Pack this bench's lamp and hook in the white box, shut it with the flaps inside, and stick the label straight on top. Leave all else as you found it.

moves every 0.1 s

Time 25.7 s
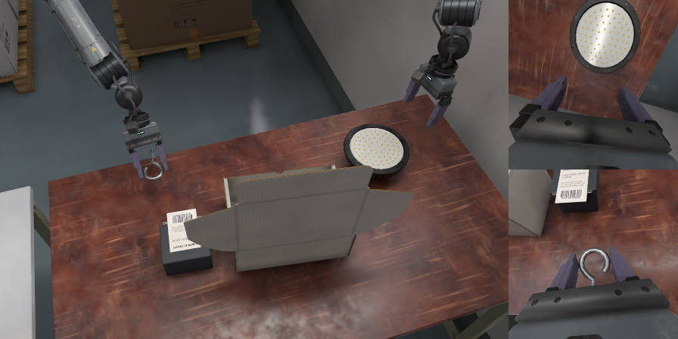C554 R430753434526574438408500462058e368655518 L611728468487598487460507592094e631639548

R503497498
R514489494
R525481490
R531477487
R535476486
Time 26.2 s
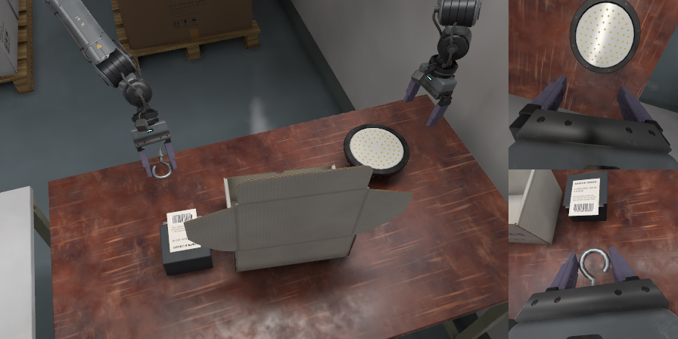C554 R437748431526574438407500462058e369655514 L611728468487598487460507592094e631639548

R539476485
R541478484
R543480483
R544482482500501500500
R545485482
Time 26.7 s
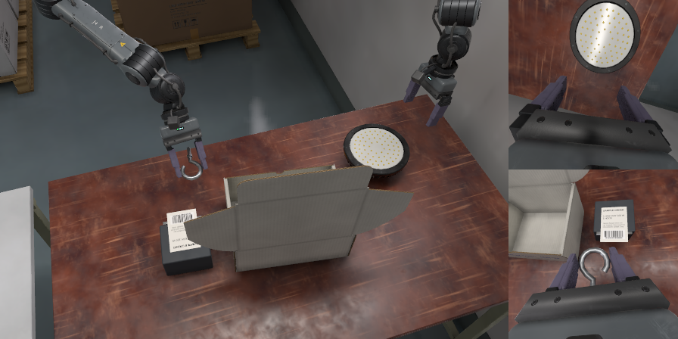C554 R459736422525574438407500462058e379657496 L611728468487598487460507592094e631639548

R546488482
R546491482
R546494482
R547496482e544499467
R547498481
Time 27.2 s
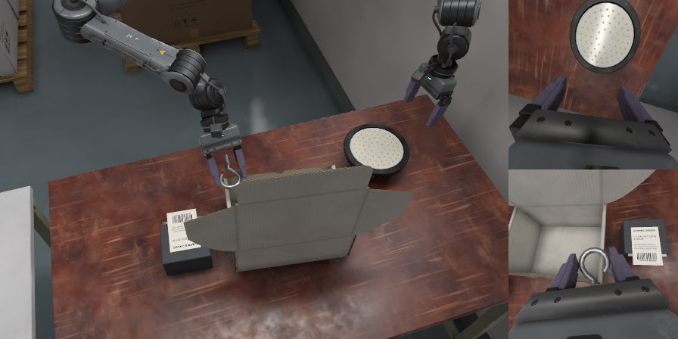C554 R485731412525574438407500463058e400658475 L611728468487598487460507592094e631639548

R547500481500501500500
R547502482
R547504482
R546505482
R546506483
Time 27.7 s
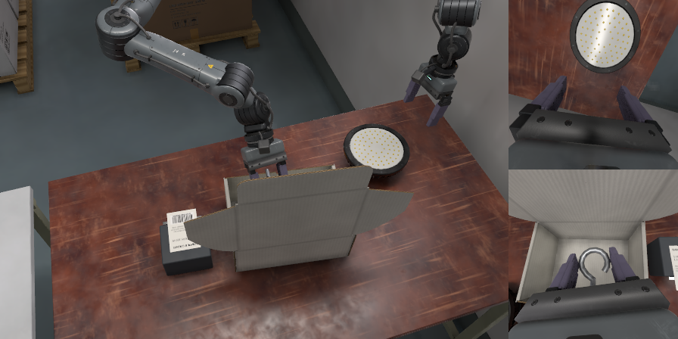C554 R514732400524575438407500464058e426660463 L611728468487598487460507592094e631639548

R546507482
R545508482
R543507483499500500500e551504498
R538506485
R529505488
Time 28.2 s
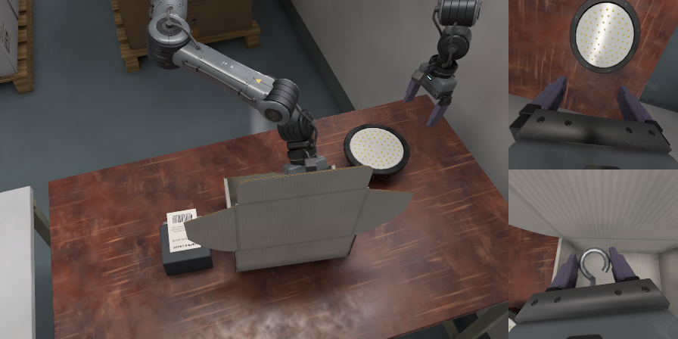C554 R538736391524574437407500464058e453663460 L611728468487598487460507592094e631638548

R514504494
hold
hold
hold
hold
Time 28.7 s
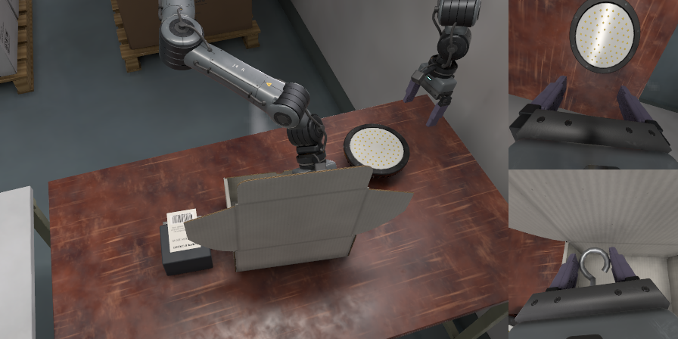C554 R542737390524574437407500464058e458664461 L611728468487598487460507592094e631638548

hold
R500499499
R500499498
hold
hold
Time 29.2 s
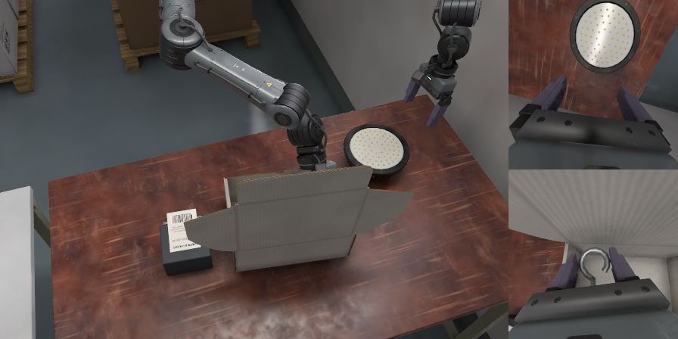C554 R542737389524574437407500464058e458664461 L611728468487598487460507592094e631638548

R500516500
R500532500
R500538502
R500537501
R500537500
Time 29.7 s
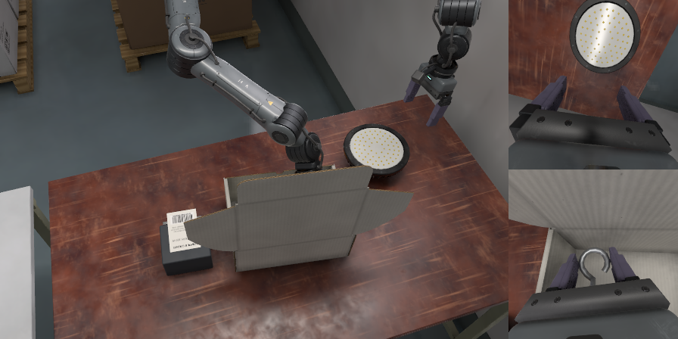C554 R542754389524574437407500464058e461672463 L611728468487598487460507592094e631638548

R500535500
R500531501
R500527501
R500521500
R500514500
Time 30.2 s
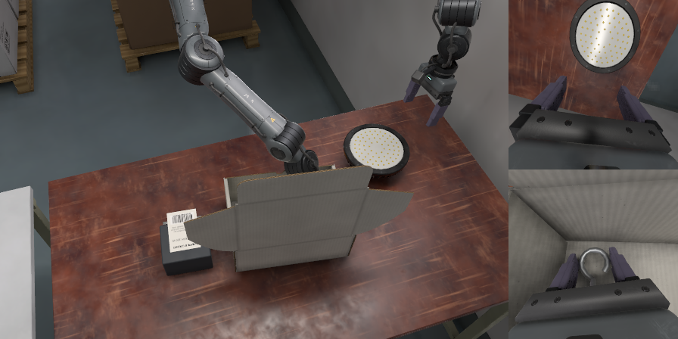C554 R542770390524574437407500464058e466681466 L611728468487598487460507592094e631638548

R500507500
hold
hold
R500500500500500500510
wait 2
R500499500
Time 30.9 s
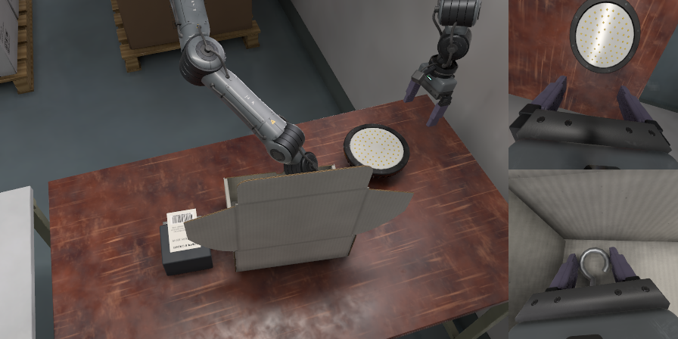C554 R542771389524574437407500464059e467683467 L611728468487598487460507592094e631638548

hold
hold
R500499500
R500490500
R500478500
R500466499
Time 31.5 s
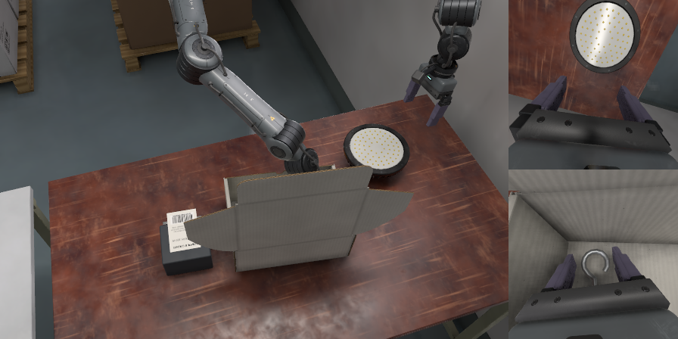C554 R542767390524574437407500464068e465680466 L611728468487598487460507592094e631638548

R500459499
R500456500
R500456500e491476493
R500456500e494475494
R500459500
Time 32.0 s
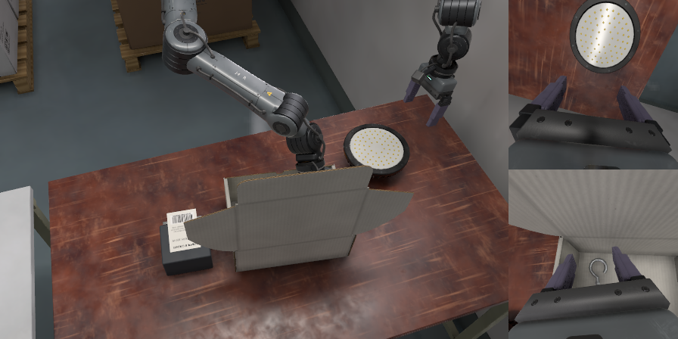C554 R542742389524574437407500464068e458667461 L611728468487598487460507592094e631639548

R500476500
R500493500
hold
hold
R505495513502491507506 L500504501
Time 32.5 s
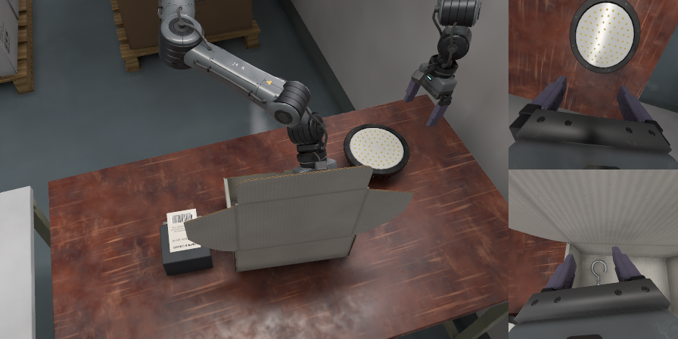C554 R542736390524574437407500464068e457664461 L611728468487598487460507592094e631639548

R510489528504482514512 L500509501
R514486534505478516500 L500512502
R514488536506476517518 L500512502
R514490537506474516500 L500513502
R513492536506474514506 L500513502
